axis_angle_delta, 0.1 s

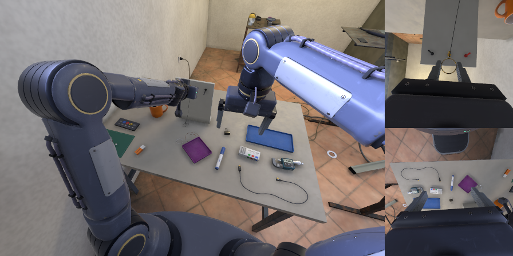R 373 -52 387, 0 0 -100, 0 100 0, 110. L 642 162 294, 85 -7 -52, 9 100 2, 37. Camera 48 18 741, 63 14 -77, 22 -98 0

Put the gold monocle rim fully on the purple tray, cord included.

right position: 0.0 0.0 0.0; rotation: 0.53 -0.83 -0.17 0.1
left position: 0.2 -0.1 0.8; rotation: -0.08 0.99 -0.11 2.1; gripper: 3.5
